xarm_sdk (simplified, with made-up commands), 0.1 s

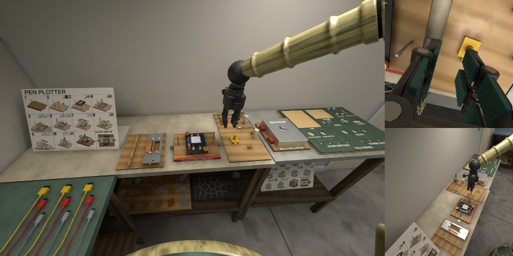R 686 -208 135, 0 1 -100, 3 -100 -1, 30. Base. Head -3 39. Camera 136 -5 549, 78 -4 -63, -5 -100 0
arm.set_servo_cartesian([685.6, -208.5, 134.6, -179.6, 0.1, 1.7])
arm.set_gripper_position(230)
base.move(0.0, 0.0, 0.0)
head.move(-2.9, 38.9)

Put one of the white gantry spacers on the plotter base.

arm.set_servo_cartesian([692.2, -276.3, 132.2, -180.2, 0.1, 1.7])
base.move(-0.1, 0.1, 0.0)
